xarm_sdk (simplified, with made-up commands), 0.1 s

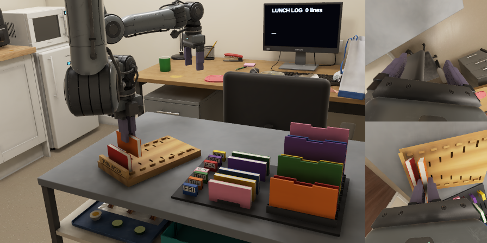R 160 -3 951, 0 -1 -100, 96 27 0, 13. L 555 350 1048, 0 0 -100, 0 100 0, 94. Base. Camera -128 -1056 1410, 38 85 -36, 91 -42 -4
right.set_servo_cartesian([160.3, -3.1, 951.2, -180.0, 0.6, 105.7])
right.set_gripper_position(119)
left.set_servo_cartesian([554.9, 349.6, 1047.9, -180.0, 0.0, 180.0])
left.set_gripper_position(850)
base.move(0.0, 0.0, 0.0)

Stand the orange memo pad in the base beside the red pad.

right.set_servo_cartesian([159.4, -2.5, 926.6, -180.2, 0.3, 105.7])
right.set_gripper_position(83)
left.set_servo_cartesian([554.8, 349.7, 1047.9, -180.0, 0.0, 180.0])
